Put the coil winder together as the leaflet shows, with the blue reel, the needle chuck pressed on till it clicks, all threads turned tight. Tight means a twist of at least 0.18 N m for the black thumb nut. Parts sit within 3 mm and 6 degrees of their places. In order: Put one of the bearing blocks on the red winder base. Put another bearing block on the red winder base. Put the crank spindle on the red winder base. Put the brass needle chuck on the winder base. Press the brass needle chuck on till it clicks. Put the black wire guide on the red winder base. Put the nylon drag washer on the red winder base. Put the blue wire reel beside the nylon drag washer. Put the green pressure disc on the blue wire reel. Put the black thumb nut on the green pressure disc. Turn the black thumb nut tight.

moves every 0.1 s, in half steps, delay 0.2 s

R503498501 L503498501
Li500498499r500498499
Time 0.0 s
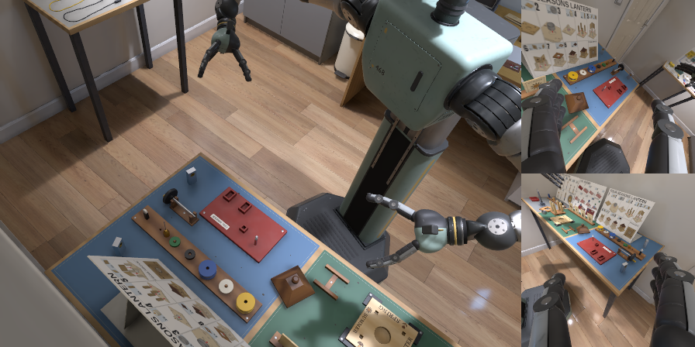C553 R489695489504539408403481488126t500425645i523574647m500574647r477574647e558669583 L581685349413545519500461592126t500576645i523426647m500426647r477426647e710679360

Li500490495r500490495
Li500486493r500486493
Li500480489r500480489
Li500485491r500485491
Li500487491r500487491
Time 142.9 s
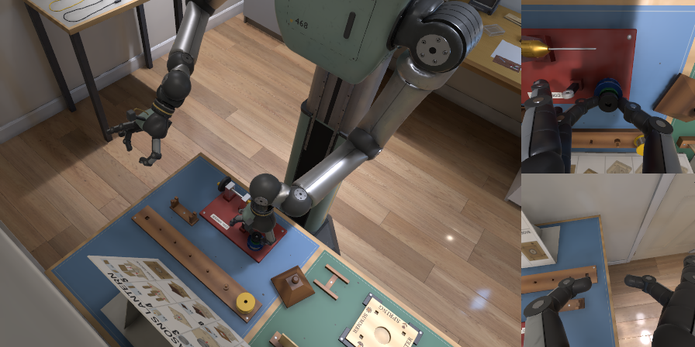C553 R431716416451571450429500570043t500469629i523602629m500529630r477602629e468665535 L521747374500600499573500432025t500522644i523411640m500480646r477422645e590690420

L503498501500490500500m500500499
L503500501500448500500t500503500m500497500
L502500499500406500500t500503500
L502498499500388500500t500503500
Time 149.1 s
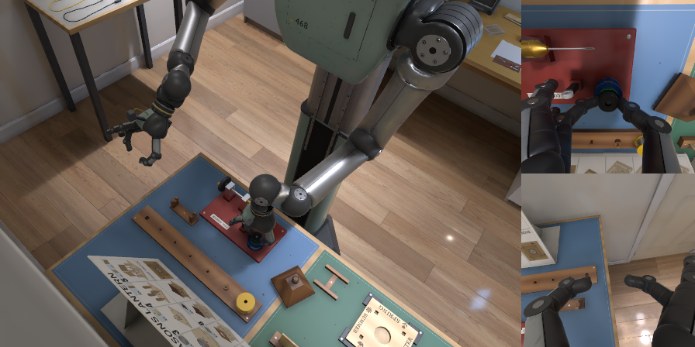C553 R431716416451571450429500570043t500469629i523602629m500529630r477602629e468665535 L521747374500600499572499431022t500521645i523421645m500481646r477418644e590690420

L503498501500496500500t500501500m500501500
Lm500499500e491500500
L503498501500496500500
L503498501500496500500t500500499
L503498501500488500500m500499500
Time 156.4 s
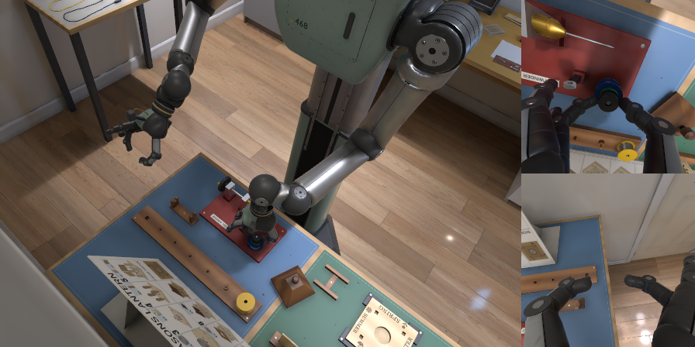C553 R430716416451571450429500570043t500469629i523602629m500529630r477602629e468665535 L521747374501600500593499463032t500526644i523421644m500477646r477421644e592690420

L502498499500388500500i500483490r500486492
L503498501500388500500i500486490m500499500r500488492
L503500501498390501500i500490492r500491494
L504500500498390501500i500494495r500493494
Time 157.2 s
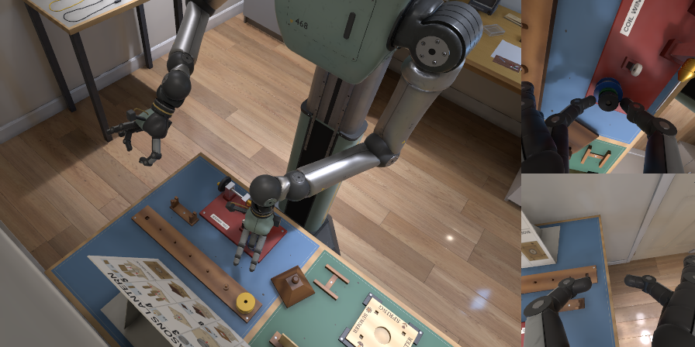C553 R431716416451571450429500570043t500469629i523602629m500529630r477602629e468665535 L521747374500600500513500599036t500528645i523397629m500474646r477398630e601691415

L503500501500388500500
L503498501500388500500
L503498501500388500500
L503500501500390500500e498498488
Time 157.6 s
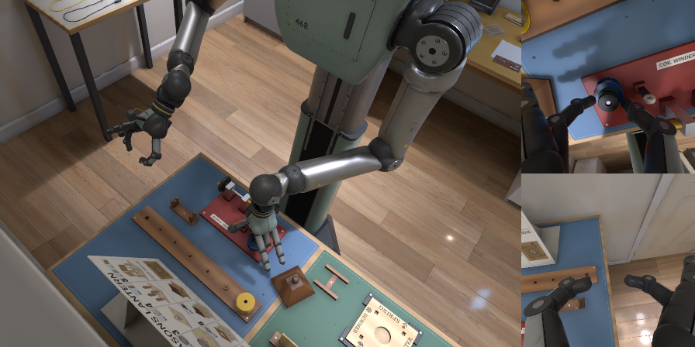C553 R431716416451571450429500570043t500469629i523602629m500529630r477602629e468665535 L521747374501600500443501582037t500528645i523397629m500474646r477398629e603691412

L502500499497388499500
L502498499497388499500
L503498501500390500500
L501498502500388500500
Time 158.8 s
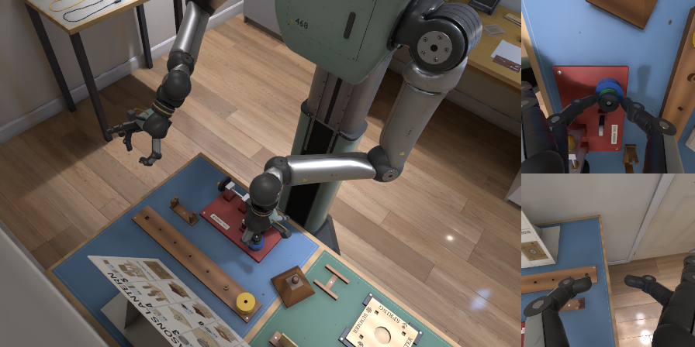C553 R431716416451571450429500570043t500469629i523602629m500529630r477602629e468665535 L521747374500600499431500427036t500528645i523397629m500474646r477398629e600690403

L503498501t500494500m500505500
Lt500499500m500505500
Lt500498500m500501500
Lt500488496i500502501m500515494r500501501
Lt500478491i500505504m500529486r500504504
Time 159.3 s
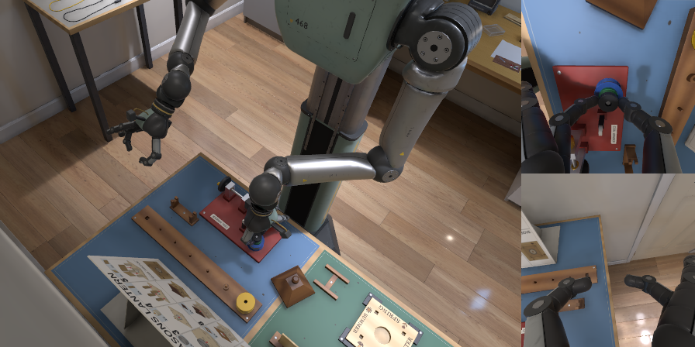C553 R431716416451571450429500570043t500469629i523602629m500529630r477602629e468665535 L521747374500600499432500427027t500524646i523397629m500479647r477398629e600690403

Lt500472487i500506505m500538479r500507506
Lt500473487i500506505r500507506
L503498501500526500500t500473487i500506505r500507505
L503498501500572500500i500507505r500507505
L503498501500602500500i500507505
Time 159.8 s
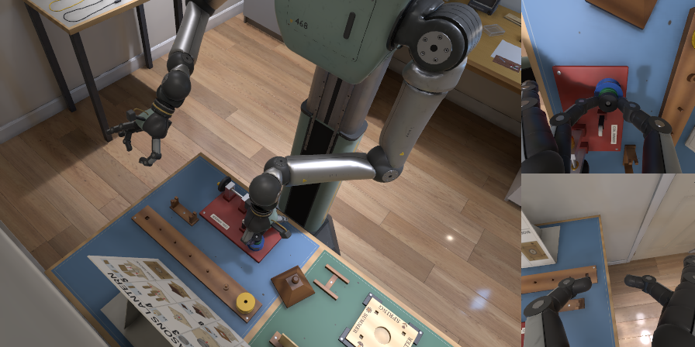C553 R430716416451571450429500570043t500469629i523602629m500529630r477602629e468665535 L521747374500600499432500427023t500521645i523403634m500481646r477403634e600690403

L503498501501612502500i500507504r500507504
L503498501501616502500i500507504
L504498500501614502500i500506503r500505503
L504498500500614500500i500506503r500506503
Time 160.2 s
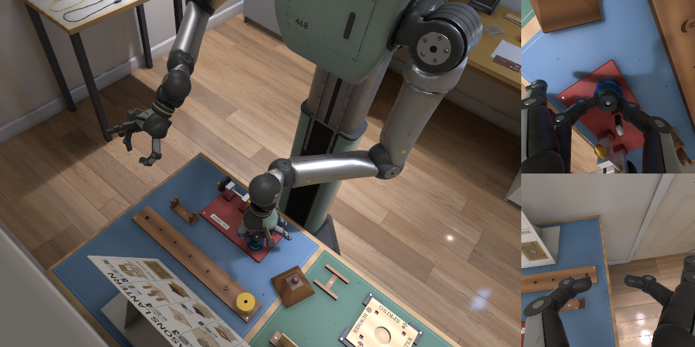C553 R431716416451571450429500570043t500469629i523602629m500529630r477602629e468665535 L521747374501600500400501497022t500521644i523412640m500481646r477412640e602691408

L503498501500612500500i500506503
L503498501501612502500
L504498500501612502500i500504502r500504502
L504498500501612502500
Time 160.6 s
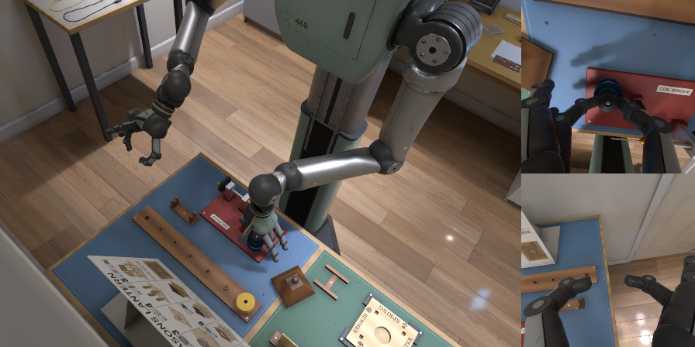C553 R430716416451571450429500570043t500469629i523602629m500529630r477602629e468665535 L521747374501600499426501567022t500521644i523418643m500481646r477418643e603691411

L502498499501614502500e487500523
L502498499500614500500
L503498501500612500500
L502498499502614499500
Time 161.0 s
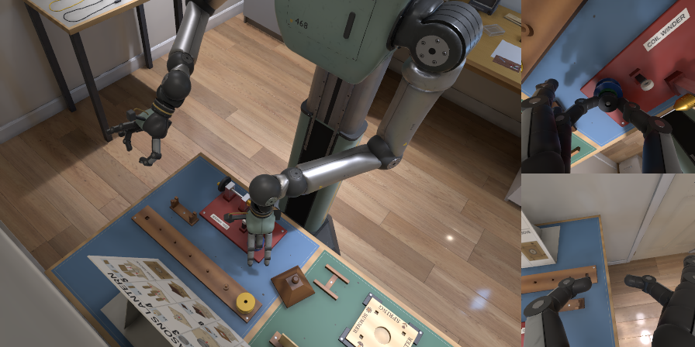C553 R431716416451571450429500570043t500469629i523602629m500529630r477602629e468665535 L521747374500600499513501599022t500521644i523422645m500481646r477421645e601691416

L502498499503614501500
L502496499503614501500
L503496501500614500500
L502498499500588500500
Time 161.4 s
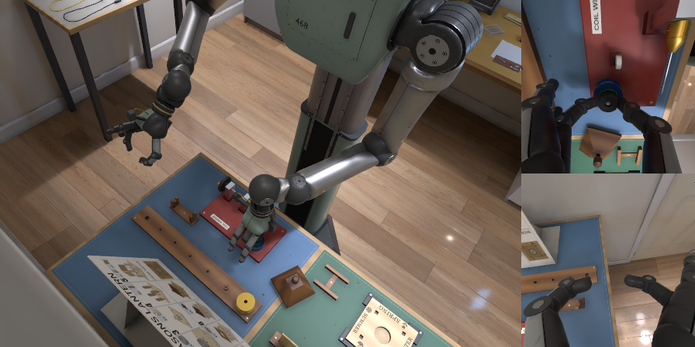C553 R431716416451571450429500570043t500469629i523602629m500529630r477602629e468665535 L521747374500600499584500554022t500521644i523422645m500481646r477422645e598691418

L502498499502544499500
hold
L503496501500500500500
hold
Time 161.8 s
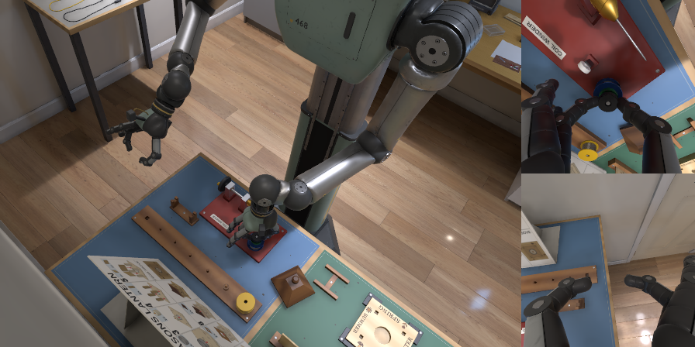C553 R431716416451571450429500570043t500469629i523602629m500529630r477602629e468665535 L521747374500600499600500507022t500521644i523422645m500481646r477422645e596691419

hold
L503498501500518500500
L503498501500536500500
L502496499500542500500
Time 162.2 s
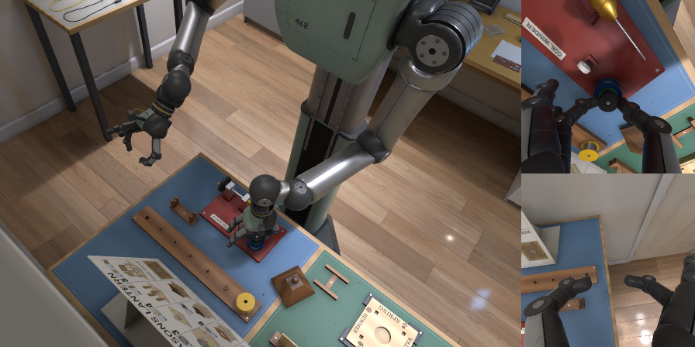C553 R430716416451571450429500570043t500469629i523602629m500529630r477602629e468665535 L521747374500600499600500505022t500521644i523422645m500481646r477422645e596691419

L502498499500542500500
L503498501500540500500
L503496501500538500500
L503498501500524500500
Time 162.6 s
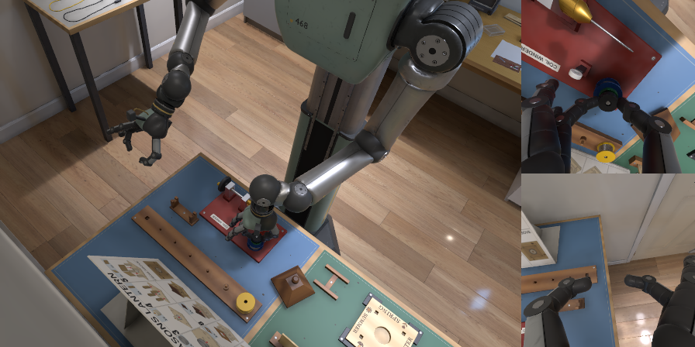C553 R431716416451571450429500570043t500469629i523602629m500529630r477602629e468665535 L521747374500600499598500479022t500521644i523422645m500481646r477422645e594690419

hold
hold
hold
hold
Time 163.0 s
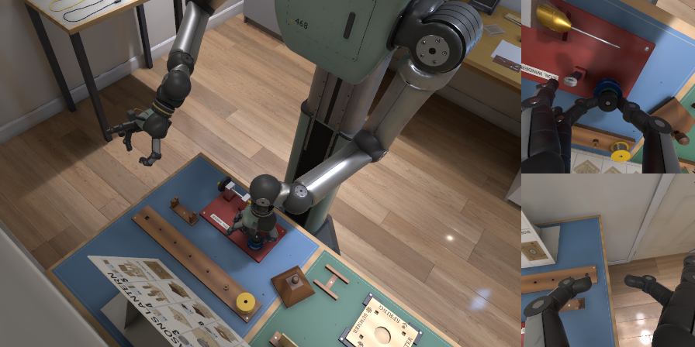C553 R431716416451571450429500570043t500469629i523602629m500529630r477602629e468665535 L521747374500600499593500463022t500521644i523422645m500481646r477422645e593690419

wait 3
Lt500479491m500531485
Lt500492497m500513496
Lt500501500m500500501
Lm500499500
hold
L503498501500502500500t500501500m500500499
Lt500502500m500499500
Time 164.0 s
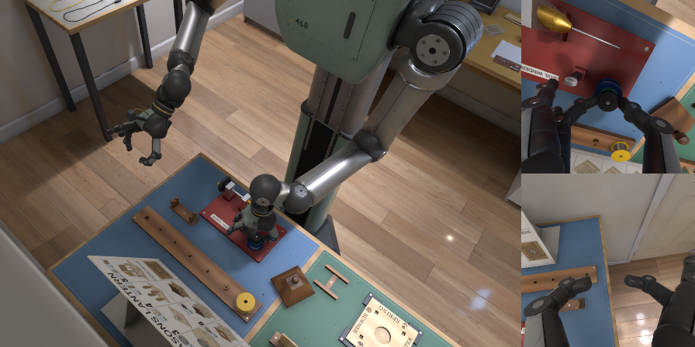C553 R431716416451571450429500570043t500469629i523602629m500529630r477602629e468665535 L521747374500600499593500462027t500523645i523422645m500478647r477422645e593690419

Lt500507500i500493496m500494500r500493496
Lt500512500i500486492m500489500r500486492
Lt500512500i500484490m500487500r500485491
Lt500511500i500487491m500489500r500485490
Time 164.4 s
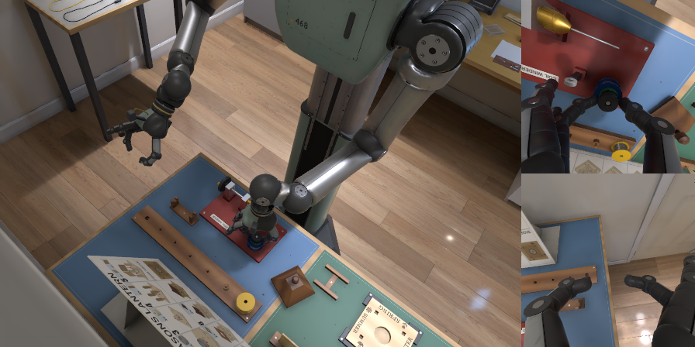C553 R431716416451571450429500570043t500469629i523602629m500529630r477602629e468665535 L521747374500600499592499461033t500526645i523419644m500475646r477419644e593690419

Li500489493m500493500r500488491
Lt500505500i500493495
Li500495496r500495496
Li500497497
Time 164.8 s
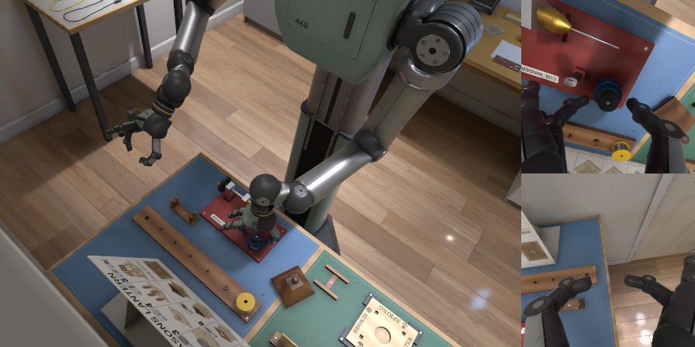C553 R431716416451571450429500570043t500469629i523602629m500529630r477602629e468665535 L521747374500600499592499461058t500538645i523401632m500463646r477400631e593690419

Lr500499499
Li500498498
Le505500497
L502496499r500498498
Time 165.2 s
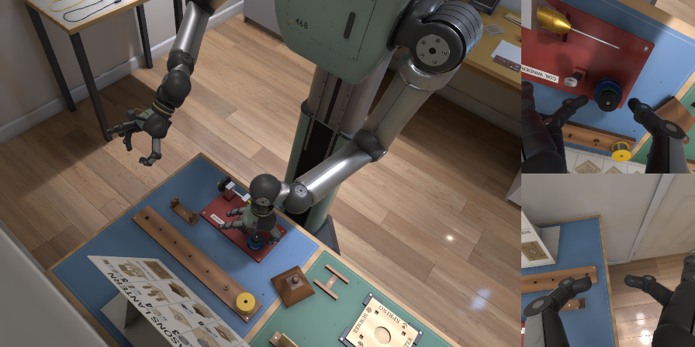C553 R431716416451571450429500570043t500469629i523602629m500529630r477602629e468665535 L521747374500600499592499461059t500539645i523399630m500463646r477398630e593690419

L502488499
L502476499
L504462500500498500500
L507454492499486503500
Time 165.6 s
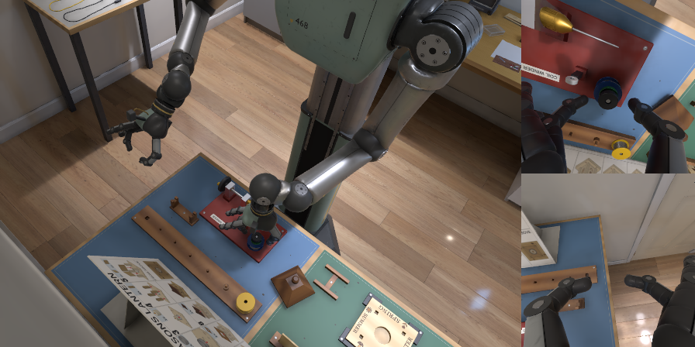C553 R431716416451571450429500570043t500469629i523602629m500529630r477602629e468665535 L521745374500600499592500461059t500539645i523398629m500462646r477400631e592690421

L513454482495468507500
L520460466492444514500
L528466451489422517500
L533472443489408522500
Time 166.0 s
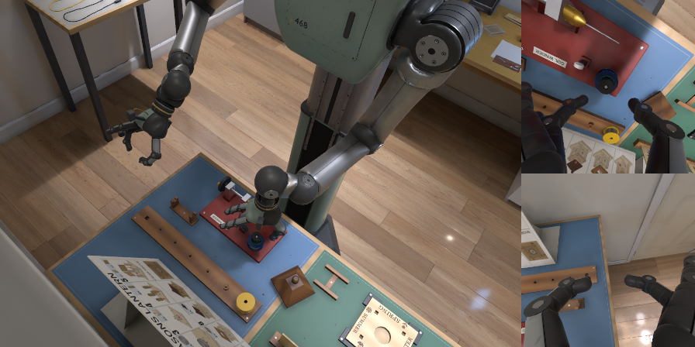C553 R430716416451571450429500570043t500469629i523602629m500529630r477602629e468665535 L522736371496600496598503478059t500540645i523398629m500462646r477400631e591690425

L533474439490402528500
L536474437491398534500
L536474437495400537500r500497497
L534476438498404542500
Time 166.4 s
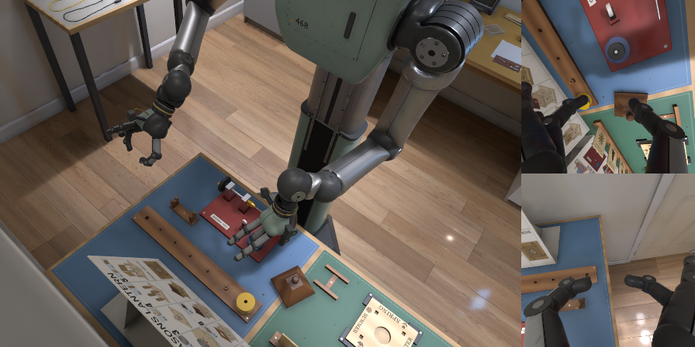C553 R431716416451571450429500570043t500469629i523602629m500529630r477602629e468665535 L528730358485597482586522546060t500540645i523398629m500462646r477400631e604691422

L533476436500402546500
L533476439504404548500
L533476436506406553500r500496497
L533476436508410557500e475500566
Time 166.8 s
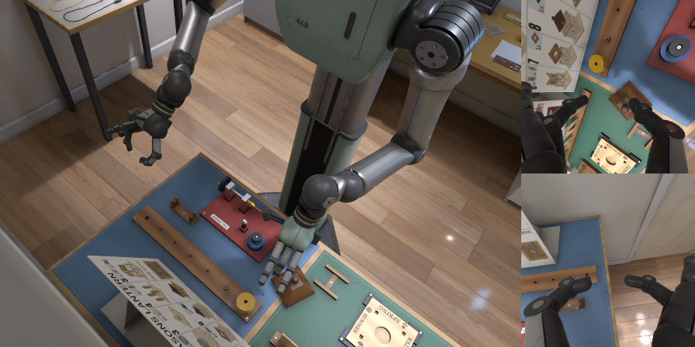C553 R431716416451571450429500570043t500469629i523602629m500529630r477602629e468665535 L535724344473590466523540589060t500540645i523398629m500462646r477400631e619689418

L532476437510414560500r500498498e423500588
L529480448509430554500
L519490472506460531500
hold
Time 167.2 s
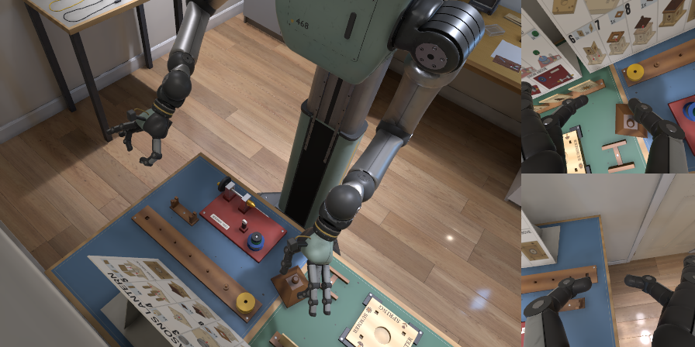C553 R431716416451571450429500570043t500469629i523602629m500529630r477602629e468665535 L542719330463579452448526582060t500540645i523398629m500462646r477397629e612689432

hold
L504500500
hold
hold
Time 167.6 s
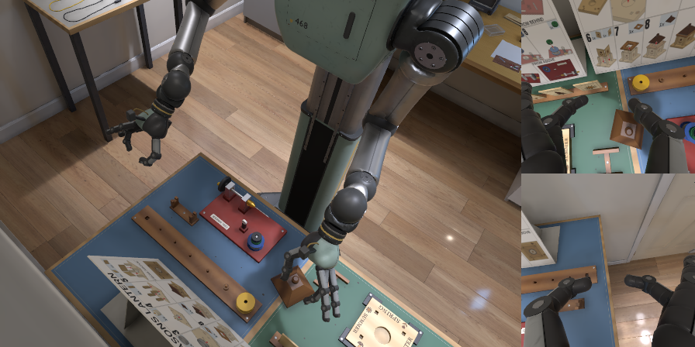C553 R431716416451571450429500570043t500469629i523602629m500529630r477602629e468665535 L543718327462577449438520576060t500540645i523398629m500462646r477397629e603688438

hold
hold
L503500501
L503500501
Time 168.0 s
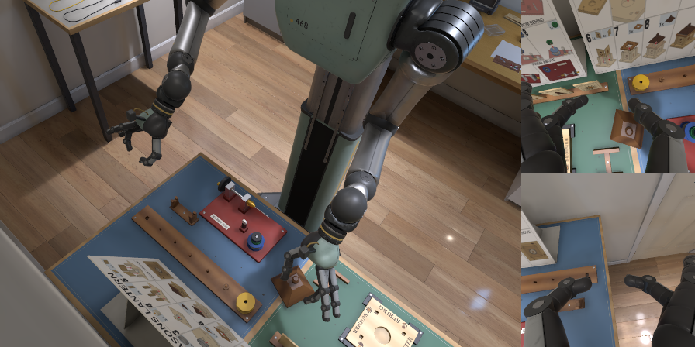C553 R431716416451571450429500570043t500469629i523602629m500529630r477602629e468665535 L543718328462577449438520576060t500540645i523398629m500462646r477397629e603688438

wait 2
Le516500491
Le537502480
Le548504471
Le549504469
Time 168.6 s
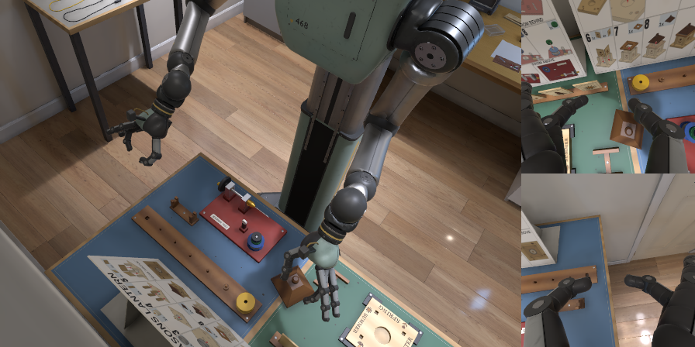C553 R430716416451571450429500570043t500469629i523602629m500529630r477602629e468665535 L543718328462577449438520576060t500540645i523398629m500462646r477397629e605688437

Le548502467
L505498497501494506500e537498475
L509496491503484514500
L512494484503476519500e486500512
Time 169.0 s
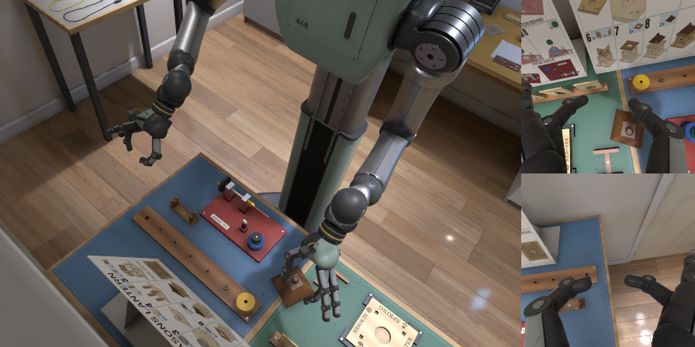C553 R431716416451571450429500570043t500469629i523602629m500529630r477602629e468665535 L543718327462577449438520576060t500540645i523398629m500462646r477397629e616688431

L511492483504474520500e477500517
L511492483504476520500e473500517
L511490483503478519500
L511494487503482514500
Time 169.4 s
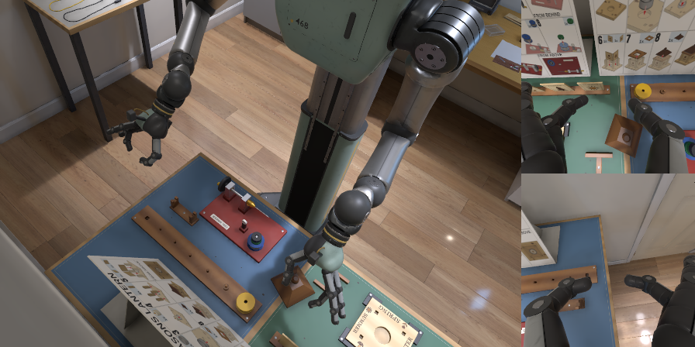C553 R431716416451571450429500570043t500469629i523602629m500529630r477602629e468665535 L545717324461573444424508564060t500540645i523398629m500462646r477397629e613688433

L506496494
hold
hold
hold
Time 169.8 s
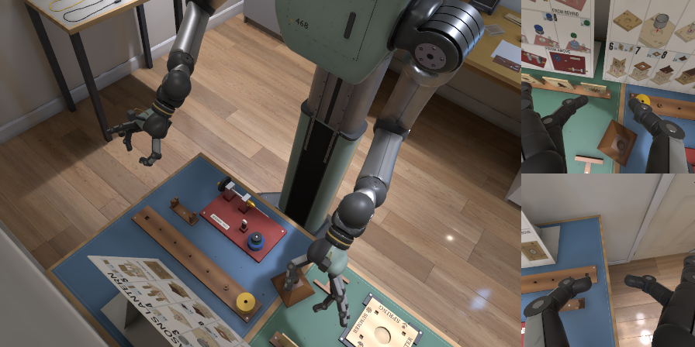C553 R431716416451571450429500570043t500469629i523602629m500529630r477602629e468665535 L546716321460571442417500556060t500540645i523398629m500462646r477397629e610688435

hold
hold
L504498500
hold
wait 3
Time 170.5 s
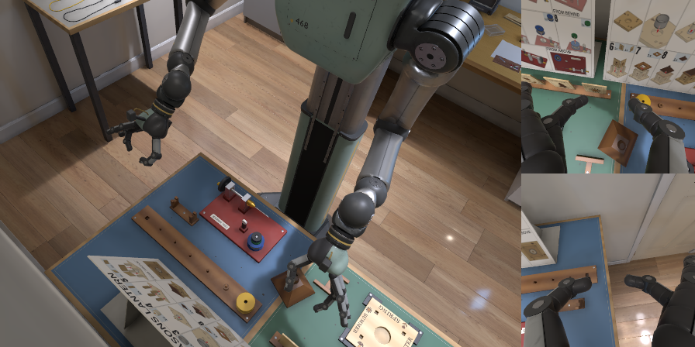C553 R431716416451571450429500570043t500469629i523602629m500529630r477602629e468665535 L546716321460571442417500556060t500540645i523398629m500462646r477397629e611688435

hold
hold
hold
hold
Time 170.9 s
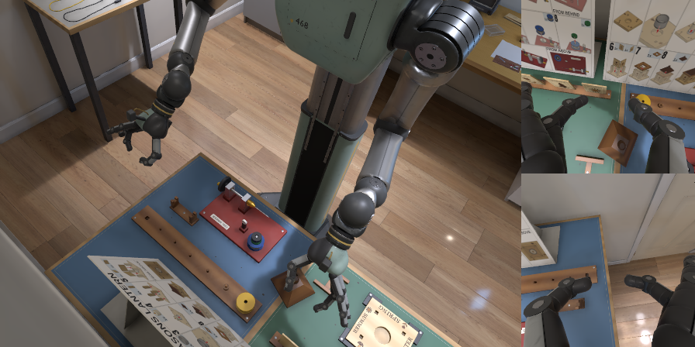C553 R431716416451571450429500570043t500469629i523602629m500529630r477602629e468665535 L546716321460571442417500556060t500540645i523398629m500462646r477397629e611688435

hold
hold
hold
hold
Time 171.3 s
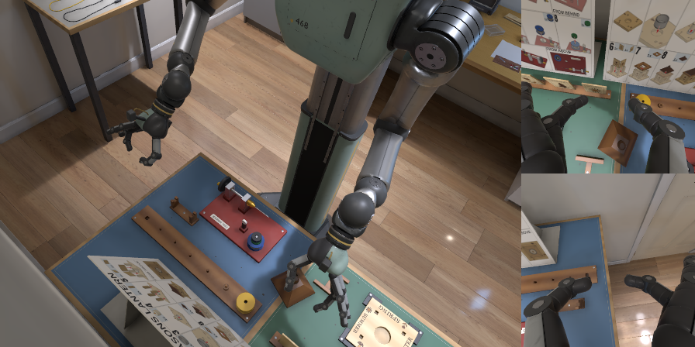C553 R431716416451571450429500570043t500469629i523602629m500529630r477602629e468665535 L546716321460571442417500556060t500540645i523398629m500462646r477397629e611688435

done
